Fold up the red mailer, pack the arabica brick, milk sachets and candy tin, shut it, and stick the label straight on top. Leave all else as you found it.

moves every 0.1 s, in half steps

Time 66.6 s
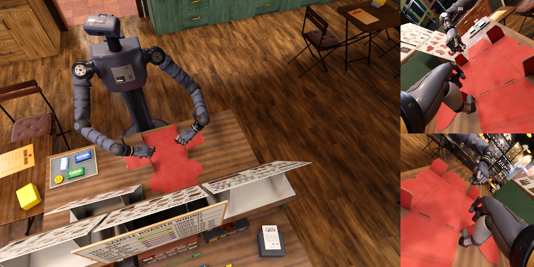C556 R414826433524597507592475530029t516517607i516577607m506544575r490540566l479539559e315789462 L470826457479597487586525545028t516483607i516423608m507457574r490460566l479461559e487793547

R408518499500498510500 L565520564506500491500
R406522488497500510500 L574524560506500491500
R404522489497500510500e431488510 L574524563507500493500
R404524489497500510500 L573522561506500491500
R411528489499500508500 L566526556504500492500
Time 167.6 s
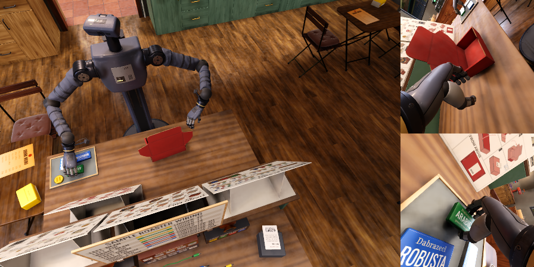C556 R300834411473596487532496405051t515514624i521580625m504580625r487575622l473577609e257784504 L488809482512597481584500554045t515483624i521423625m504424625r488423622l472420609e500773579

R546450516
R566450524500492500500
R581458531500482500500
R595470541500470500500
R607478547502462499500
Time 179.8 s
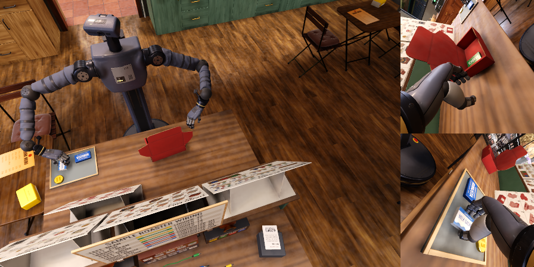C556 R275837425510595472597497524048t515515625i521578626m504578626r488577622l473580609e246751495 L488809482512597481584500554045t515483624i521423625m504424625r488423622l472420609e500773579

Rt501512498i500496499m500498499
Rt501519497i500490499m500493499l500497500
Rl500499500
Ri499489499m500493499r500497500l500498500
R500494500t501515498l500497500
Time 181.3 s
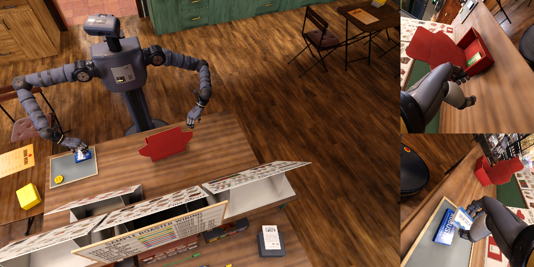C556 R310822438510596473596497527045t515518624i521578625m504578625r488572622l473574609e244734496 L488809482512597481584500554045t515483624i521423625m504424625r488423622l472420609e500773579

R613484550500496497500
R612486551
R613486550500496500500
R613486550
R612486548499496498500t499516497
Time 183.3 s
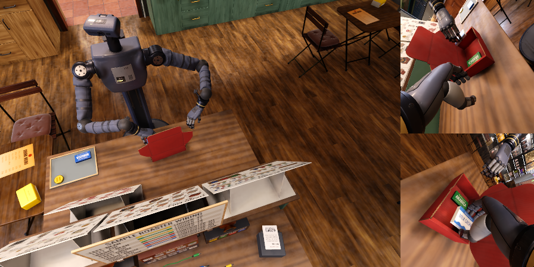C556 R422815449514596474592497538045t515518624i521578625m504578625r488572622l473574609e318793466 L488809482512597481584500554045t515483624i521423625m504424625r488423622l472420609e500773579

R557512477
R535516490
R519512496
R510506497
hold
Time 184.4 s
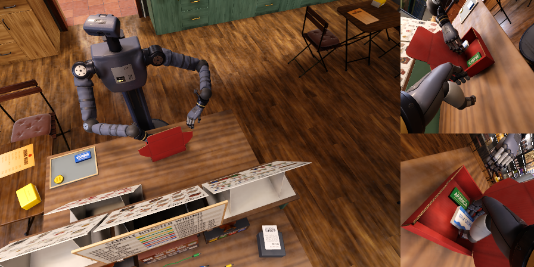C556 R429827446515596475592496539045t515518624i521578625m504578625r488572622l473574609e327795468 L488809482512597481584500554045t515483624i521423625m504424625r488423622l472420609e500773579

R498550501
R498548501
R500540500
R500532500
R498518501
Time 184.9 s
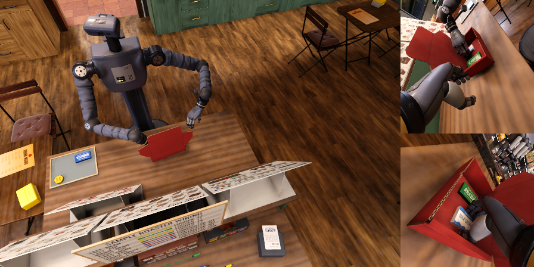C556 R429838446515596475592496539045t515518624i521578625m504578625r488572622l473574609e326798471 L488809482512597481584500554045t515483624i521423625m504424625r488423622l472420609e500773579

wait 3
Rt500508499i500495499m500497499
Rt500501500i500500501m500499500
Rt500498500i500502500m500502500r500502500l500502500
Rt500497500i500503500m500503500r500503500l500503500
Rt500496500i500504500m500504500r500505500l500505500
Rt500493500i500505500m500505500r500508500l501507500
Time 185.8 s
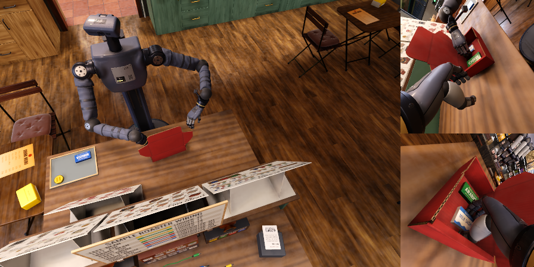C556 R429838446515595474592496539051t514516624i521581626m504581625r488574622l473577609e326798472 L488809482512597481584500554045t515483624i521423625m504424625r488423622l472420609e500773579

Rt501493500i500502500m500502500r500513500l500509500
Rt501492500r500508500
Rt502494500l499504500
Rt502495500
hold
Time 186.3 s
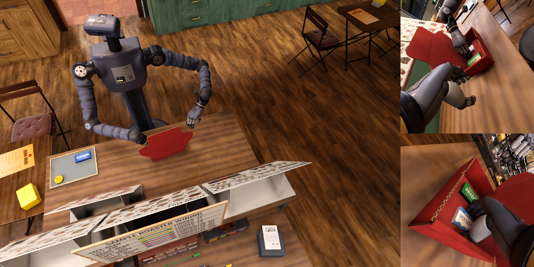C556 R429838446515596474592496539060t514509624i521583626m504584625r487584622l473586609e326798471 L488809482512597481584500554045t515483624i521423625m504424625r488423622l472420609e500773579

hold
Rt502497501
Rt503498501
hold
R499492498t503496500i500502500m500501500r500501500l500501500
R499472498
R499440498500500500500t500499500l500501500
R498416501t498502500m500501500
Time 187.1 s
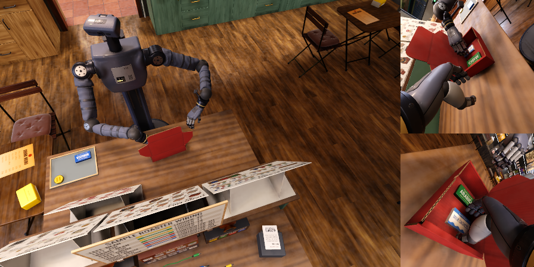C556 R429830446514596474592496539064t517506625i521585626m504584625r487585622l472587609e326797470 L488809482512597481584500554045t515483624i521423625m504424625r488423622l472420609e500773579

R488410501
R468420500500504500500e480484485
R440440501501508502500e452494495
R406464503503512500500
R384480502503514500500
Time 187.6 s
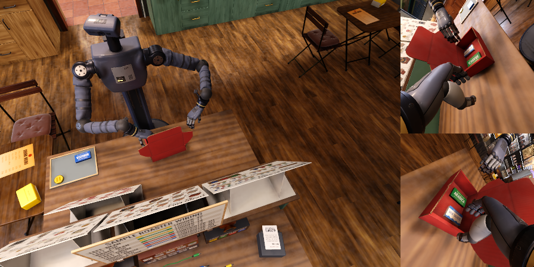C556 R417814447513596474594496534062t515508625i521585626m504585625r487585622l472587609e316793467 L488809482511598481584501554045t515483624i521423625m504424625r488423622l472420609e500772579

R373488497503514500500
R373492490503514500500
R373498480501514502500
R372502468501514502500
R372504458503514500500
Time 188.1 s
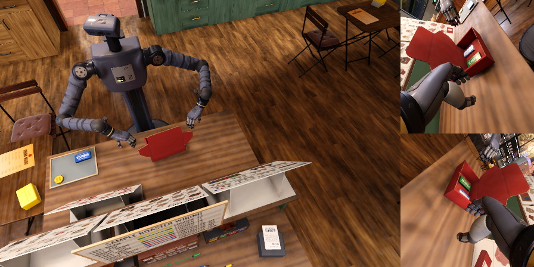C556 R383812442510596473598496521062t515508625i521585626m504585625r487585622l472587609e285789474 L488809482511597481584501554045t515483624i521423625m504424625r488423622l472420609e500773579

R372506451503514500500
R373508445501514502500e412454542
R375508444501514502500
R375508444503514500500
R374506442501514502500
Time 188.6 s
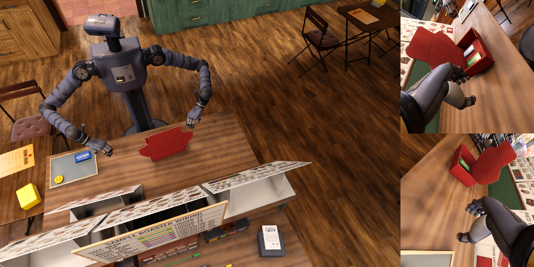C556 R346814427506596474600496507062t515508625i521585626m504585625r487585622l472587609e261776485 L488809482511597481584501554045t515483624i521423625m504424625r488423622l472420609e500773579

R374508442501514502500
R375508444501514502500
R375508444501514502500
R375508444501514502500
R376508446501514502500
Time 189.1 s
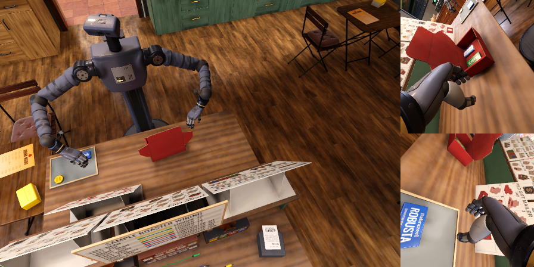C556 R312816412502597475600496495062t515508625i521585626m504585625r487585622l472587609e252764492 L488809482512597481584501554045t515483624i521423625m504424625r488423622l472420609e500773579

R381510450501512502500
R390516455500510500500
R402522462500506500500
R414528468501504502500
R425528474
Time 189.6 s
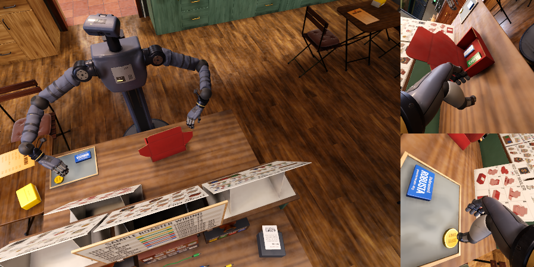C556 R287821402501597475599496488062t515508625i521585626m504585625r487585622l472587609e253766490 L488809482512597481584500554045t515483624i521423625m504424625r488423622l472420609e500773579

R436528479
R452522485
R470516492
R484508494
hold
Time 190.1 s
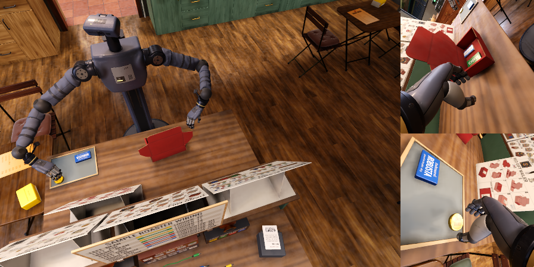C556 R276826398501597476599496488062t515508625i521585626m504585625r487585622l472587609e257769487 L488809482512597481584500554045t515483624i521423625m504424625r488423622l472420609e500773579

hold
hold
R496520498t500503500i500499500m500499500l500501500
R495538496t500501500i501500500m500501500
R498540497t500503500i500499500m500499500
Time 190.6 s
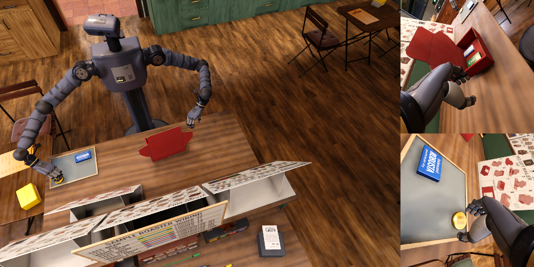C556 R275831398501597476599496488061t515509625i521585626m504585625r487585622l472588609e258771485 L488809482512597481584500554045t515483624i521423625m504424625r488423622l472420609e500773579

R499532498t500499500i500501500m500501500
R500528500
R501526502
R500516500
Ri500499500
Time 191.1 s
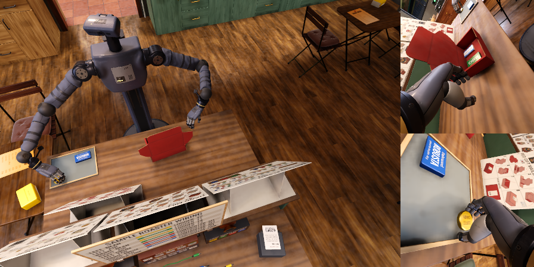C556 R275837398501597476599496488062t515509625i521586626m504586625r487585622l472588609e261774484 L488809482512597481584500554045t515483624i521423625m504424625r488423622l472420609e500773579

hold
hold
Rt500507500i500493500m500492500r500495500l500494500
Rt500501500i500500499m500499500
Rt500507500i500497500m500498500r500495500l500495500
Rt500514498i500494499m500497499r500495500l500496500
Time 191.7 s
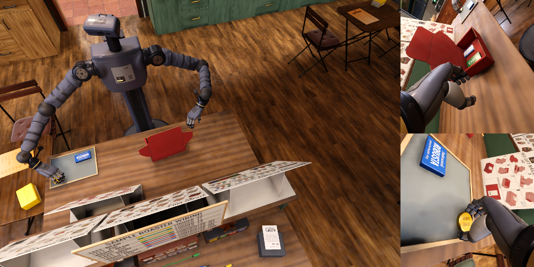C556 R275837398500597476599497488056t515512625i521583625m504583625r487581622l473582609e261774484 L488809482512597481584500554045t515483624i521423625m504424625r488423622l472420609e500773579

Rt501518497i500490499m500494499
Rt501515497i500491499m500494499r500497500l500496500
Rt501515497i500489499m501492499r500496500l500496500
Rl500496500
R500492500
R500482500m500493499
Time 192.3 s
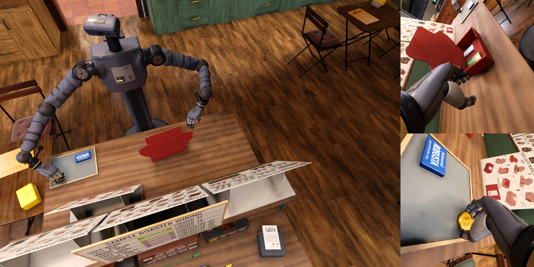C556 R275837398501597476599496488047t515518624i521579625m504580625r488574622l473576609e261774484 L488809482512597481584500554045t515483624i521423625m504424625r488423622l472420609e500773579

R512468506
R533454516e466470529
R556450527e461466535
R574454536500498500500
R589466540499494498500
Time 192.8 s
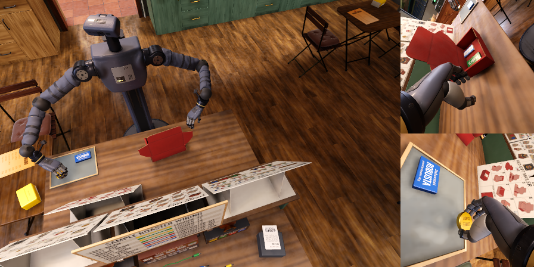C556 R286826403500597475599497488047t515518624i521579625m504580625r488574622l473575609e253768491 L488809482512597481584500554045t515483624i521423625m504424625r488423622l472420609e500773579

R603476545499490498500
R612484551502490499500
R616486553502490499500
R616486553502488499500
R617486554499488498500
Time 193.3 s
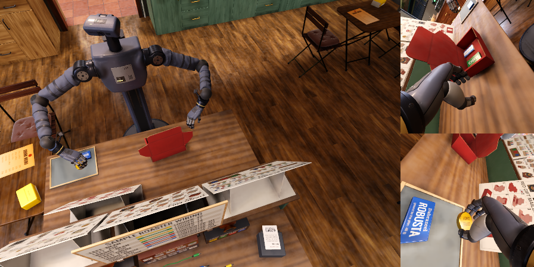C556 R315821416502597476600497497047t515518624i521579625m504580625r488574622l473575609e252766493 L488809482512597481584500554045t515483624i521423625m504424625r488423622l472420609e500773579

R616486553499488498500
R616488553502488499500
R616486553502490499500
R616486553499490498500
R616486553499488498500
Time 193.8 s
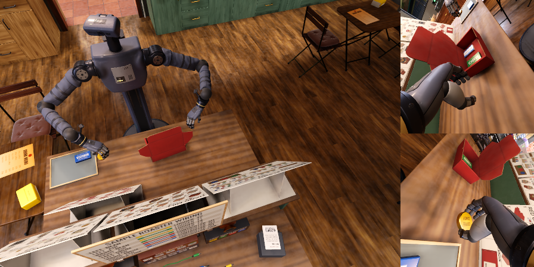C556 R346818430505597476600497507047t515518624i521579625m504580625r488574622l473575609e260776487 L488809482512597481584500554045t515483624i521423625m504424625r488423622l472420609e500773579

R617486554502488499500
R616486553502488499500
R616488553500488500500
R613490552500488500500
R612490551500488500500
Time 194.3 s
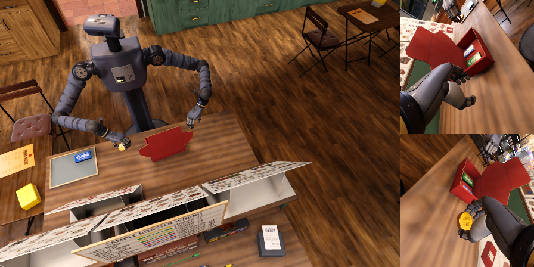C556 R377815444507597477598497518047t515518624i521579625m504580625r488574622l473575609e280789477 L488809482512597481584500554045t515483624i521423625m504424625r488423622l472420609e500773579

R611492549499488498500
R608496549499488498500
R604500546500486500500
R602502543502484499500
R600504542502484499500
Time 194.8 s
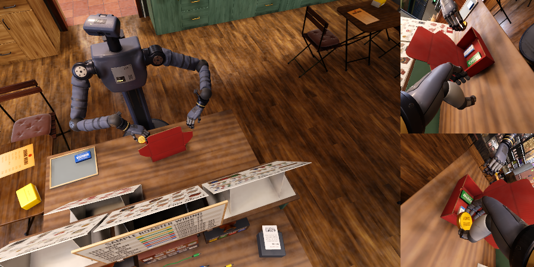C556 R406814457510597478595497530047t515518624i521579625m504580625r488574622l473575609e306795470 L488809482512597481584500554045t515483624i521423625m504424625r488423622l472420609e500773579

R599506543499486498500
R585510538499488498500
R561514528
R538516515499496498500
R521512509
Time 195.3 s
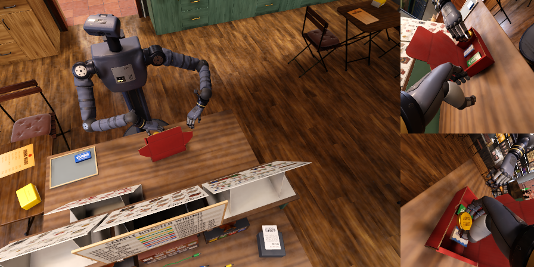C556 R426817465512597479592497539047t515518624i521579625m504580625r488574622l473575609e324797470 L488809482512597481584500554045t515483624i521423625m504424625r488423622l472420609e500773579

R511506505
hold
hold
hold
R499528498
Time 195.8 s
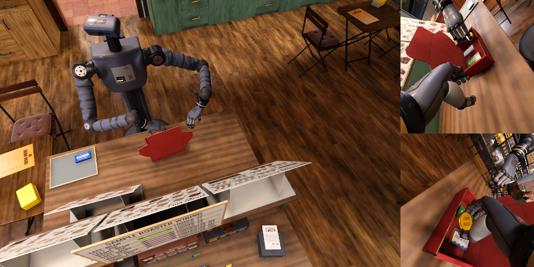C556 R427818466513597478592497539047t515518624i521579625m504580625r488574622l473575609e326797471 L488809482512597481584500554045t515483624i521423625m504424625r488423622l472420609e500773579

R499554498
R498560501t502516497i499490499
R500552500
R500550500
R500548500
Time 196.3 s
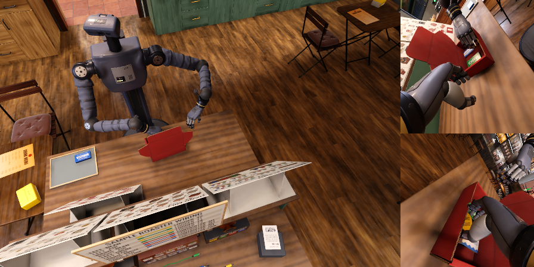C556 R427832465513597479592497539047t516518624i521579625m504580625r488574622l473575609e323801475 L488809482512597481584500554045t515483624i521423625m504424625r488423622l472420609e500773579

R501542494
R503532490
R503516493
hold
R499504498500500500500t499516497
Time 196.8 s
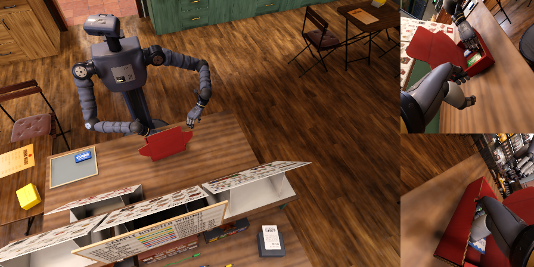C556 R428838464513597479592496539047t517518624i521580625m504580625r488574622l473575609e323802476 L488809482512597481584500554045t515483624i521423625m504424625r488423622l472420609e500773579

hold
Rt499512498i499492499m501495499
Rt500504500i500497500m500498500
Rt500499500i500501500m500501500r500501500l500501500
Rt500498500i500502500m500502500r500503500l500503500
Rt500497500i500503500m500504500r500504500l500504500
Rt500496500i500504500m500505500r500505500l500505500
Rt499492500i500505500m500505500r500509500l500509500
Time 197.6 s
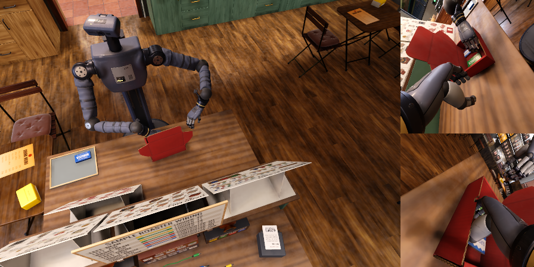C556 R428838464513597479592497539054t517515624i521584625m504584625r487579622l473580609e323802476 L488809482512597481584500554045t515483624i521423625m504424625r488423622l472420609e500773579

Rt499491500i500502500m500503500l500507500
Rt498492500
Rt499494500i500499500l500501500
Rt499496500
hold
Rt500499500
hold
Rt500501500
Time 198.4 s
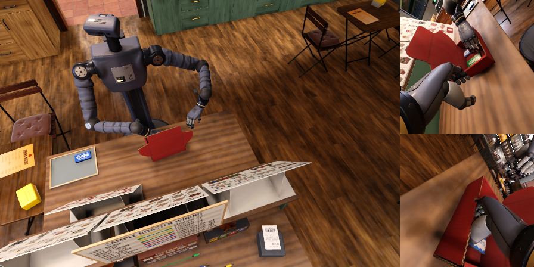C556 R428838464513597479592497539065t514506624i521585625m504586625r487585622l473587609e323802476 L488809482512597481584500554045t515483624i521423625m504424625r488423622l472420609e500773579

R499498498m501501500 L500500500502496503500t500496500i500504500m500504500r500505500l500505500
R500480500t500502500 L506496498508482514500i500509500m500505500l500506500
R500456500m500499500 L513492498511470526500t500496500i500504500m500505500r500505500
R500428500t500502500 L518490497512462531500t500497500i500504500m500505500r500506500l500505500
R499410498500502500500 L516492498513460532500t500497500i500503500m500505500l500504500
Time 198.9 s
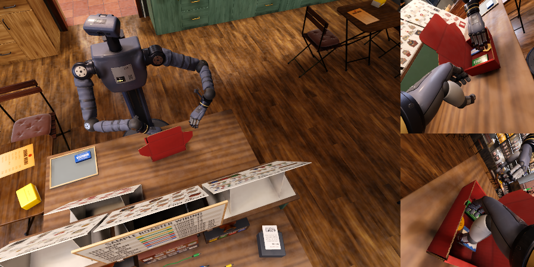C556 R428827464513597479592496539063t515508624i521585625m504586625r487585622l473587609e324800474 L490808482496599490569510572034t515479624i521430625m504430625r488430622l473428609e500773579

R496408491503508498500m500499500 L516492498514460534500t500497500
R492416479507518493500 L519492499513462535500t500497500l500502500
R488430462511532485500e487502502 L519494499513462532500t500497500
R485440454513544476500 L516494498513460532500i500501500m500501500
R487444460509550471500 L514492500513460532500t500491498i500505499m500503499
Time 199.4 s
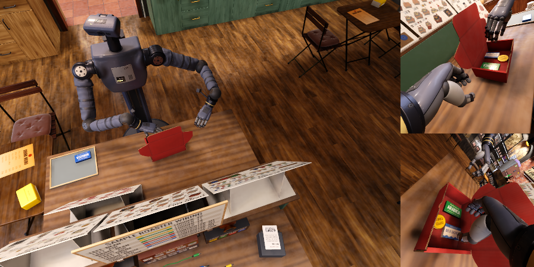C556 R426809457519597482597484517062t515508624i521585625m504585625r487585622l473587609e322798472 L493806482470595495538516591027t515475624i521433625m504433625r488432622l473430609e499774580

R494438470507552468500 L516492501513462532500t500499500i500501500m500501500
R504434485502552464500 L514492500510462532500t500494499i500503499m500501499
R511430495496552463500e508524531 L513496498509462533500t500503502i500497501m500498501
R514428500495550462500e508512514 L511496495506462533500
R516426501494550460500e516504506 L506494491501462533500t500504501
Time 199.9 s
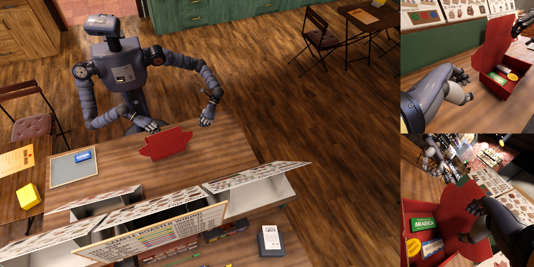C556 R428789452540586468581450469062t515508624i521585625m504585625r487585622l473587609e322804479 L496804481443581487495513599025t515473625i521433625m504433626r488432622l473430609e497776584

R516428501495550462500e531504510 L500496486496462532500m500499500
R518428497493548463500e554514528 L494498482490460531500
R524440483492542469500e567516536 L491498480488460531500
R535456466493536476500e571508531 L489498478486460532500
R544470442491528484500e564492511 L487498475485460530500
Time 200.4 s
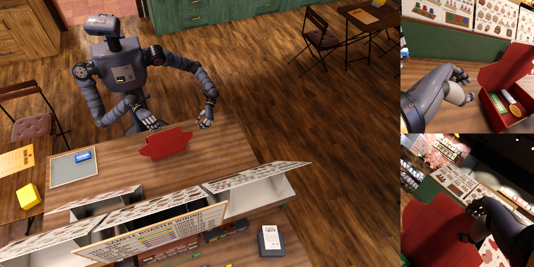C556 R435773446546571446547429447062t515508624i521585625m504585625r487585622l473587609e336807485 L494802474432559456456515588026t515474624i521433626m504432625r488432622l473430609e489785590

R547482432490520490500e548478485 L486500473485460530500
R530492452494512495500e525480480 L484500474485460530500
R509498481 L483500476485460530500
L483498476485460530500
L483496476485460530500
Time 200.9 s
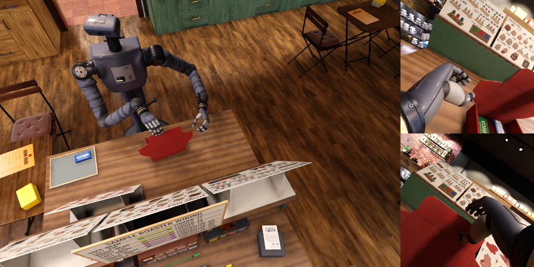C556 R440771438544567441540426446062t515508624i521585625m504585625r487585622l473587609e342803483 L491801466441533426424508564027t515474624i521433626m504432625r488432622l473430609e478793594

L484496477485464528500
L487498478487468524500
L491500484490476517500
L493500490495486511500
L498500497499494506500
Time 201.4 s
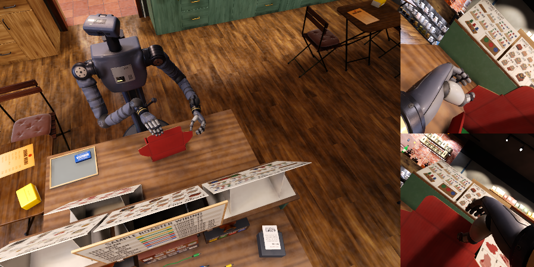C556 R440771438544567441540426446062t515508624i521585625m504585625r487585622l473587609e342803483 L488800461455517412411499546027t515474624i521433626m504432625r488432622l473430609e459809587

hold
hold
hold
R502520499495500496500t500505500i500496500m500496500r500496500l500496500
R503542500490500493500i500495500m500495500r500495500l500495500
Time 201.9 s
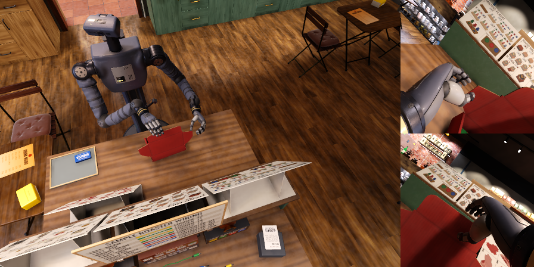C556 R440773438546565439539424448058t515511624i521583625m504583625r488583622l473584609e341804484 L489800461455517412411499545027t515474624i521433626m504432625r488432622l473430609e458809587

R503554500489500491500t500505500i500495500m500495500
R503550500487500489500t501505500m500499500
R502534503480500485500t500501500m500499500
R500516507473500480500t500505500i500497500m500498500r500494500l500494500e477522536
R499510508469500478500t500499500i500499500m500499500r500499500l499500500e480520534
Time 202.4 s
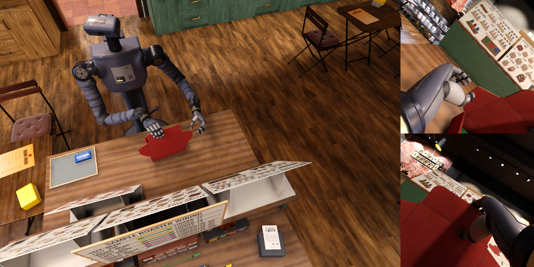C556 R441781439553546429527411463050t514515624i521580625m504579625r488578622l473579609e335811493 L488800461455517412411499545027t515474624i521433626m504432625r488432622l473430609e458809587

R500510507468500476500r500501500l500501500e485516530
R500512507468500476500
R500514507471500476500l500501500
R499518513477498482500i500498500
R496524518484498487500t502501500l500498501
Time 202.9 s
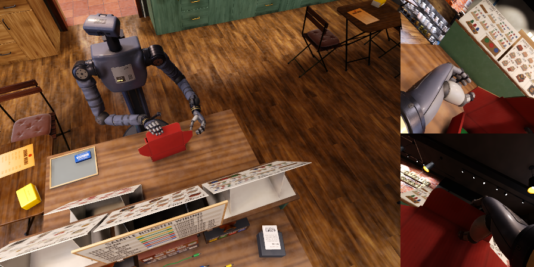C556 R441782441559519421512402485052t514513624i521581625m504579625r487580622l472585608e331813496 L488800462455517412411499545027t515474624i521433626m504432625r488432622l473430609e458809587

R492530520i500497500l500496501
R491536521t501501500
R488540518506500501500l500493501 L500502497
R486536515511500505500i500497500l501493501
R481528508517502510500t499500500l501494501
